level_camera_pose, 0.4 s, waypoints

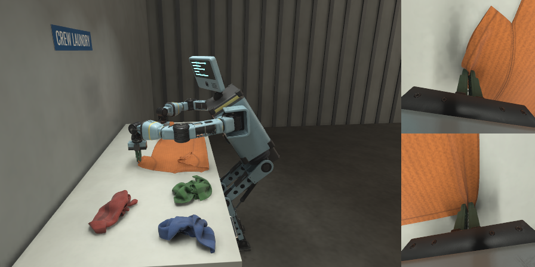R -318 673 2116, 0 100 -1, -100 0 -7, 4. L -405 658 1598, 0 100 0, 100 0 4, 4. Base. Camera 1489, -1 29 96, 100 2 0
R420668779500600499400500493004 L399665649500600500600500504004 B500500500

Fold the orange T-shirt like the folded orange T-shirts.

R421665779500600499400500493000 L404653650500600500600500505006
